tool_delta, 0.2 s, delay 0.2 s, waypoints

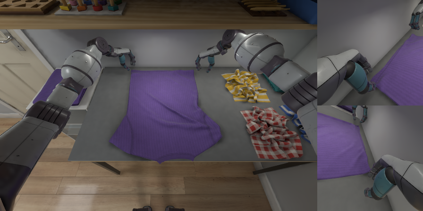R 313 559 716, 9 99 -7, -78 12 62, 40, tips 21 27 153, 30 88 155, 6 88 155. L -202 560 754, 25 97 2, -48 14 -86, 36, tips 21 -30 153, 30 -86 154, 6 -87 155. Base. Head 0 54. Camera 1425, 0 81 58, 100 0 0

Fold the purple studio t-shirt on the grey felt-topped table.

R500500500500501500501t500500500i500500500m500500500 L500500500500501500499t500500500i500499500m500500500 E500500
